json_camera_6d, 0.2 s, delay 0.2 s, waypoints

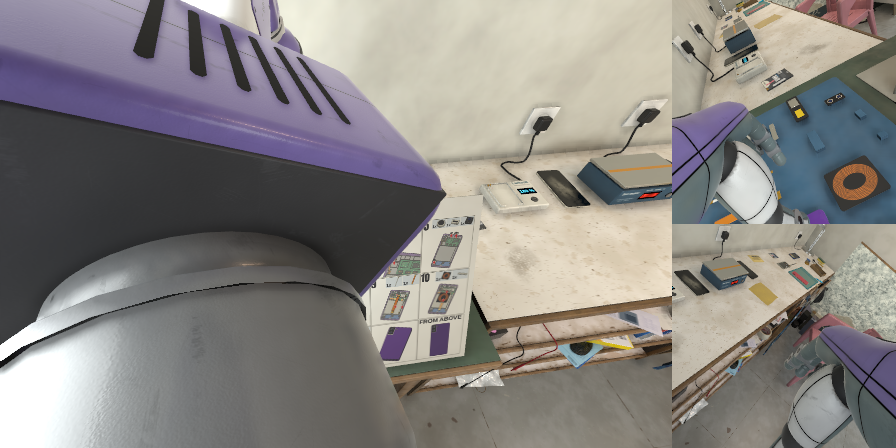R 301 71 114, 0 64 76, 94 -26 22, 96, tips 15 -12 123, 21 106 124, 4 106 125, -13 107 122. L 12 -62 679, 4 77 64, -99 11 -7, 34, tips 15 -13 125, 15 -80 126, 6 -44 74, -10 -40 66. Base. Head 70 50. Camera 1399, 0 -65 -76
{"right": {"position": [0.301, 0.071, 0.114], "rotation": [-0.339, -0.719, 0.607, 0.941, -0.259, 0.218], "gripper": 0.096, "thumb": [0.015, -0.012, 0.123], "index": [0.021, 0.106, 0.124], "middle": [0.004, 0.106, 0.125], "ring": [-0.013, 0.107, 0.122]}, "left": {"position": [0.012, -0.062, 0.679], "rotation": [0.127, 0.632, -0.765, -0.991, 0.114, -0.070], "gripper": 0.034, "thumb": [0.015, -0.013, 0.125], "index": [0.015, -0.080, 0.126], "middle": [0.006, -0.044, 0.074], "ring": [-0.010, -0.040, 0.066]}, "base": [0.000, 0.000, 0.000], "head": [1.226, 0.867]}

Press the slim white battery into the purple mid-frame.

{"right": {"position": [0.301, 0.071, 0.114], "rotation": [-0.338, -0.718, 0.609, 0.941, -0.258, 0.219], "gripper": 0.096, "thumb": [0.015, -0.012, 0.123], "index": [0.021, 0.106, 0.124], "middle": [0.004, 0.106, 0.125], "ring": [-0.013, 0.107, 0.122]}, "left": {"position": [0.088, -0.112, 0.721], "rotation": [0.126, 0.643, -0.756, -0.991, 0.118, -0.065], "gripper": 0.034, "thumb": [0.015, -0.013, 0.125], "index": [0.015, -0.080, 0.126], "middle": [0.006, -0.044, 0.074], "ring": [-0.010, -0.040, 0.065]}, "base": [0.000, 0.000, 0.000], "head": [1.225, 0.867]}
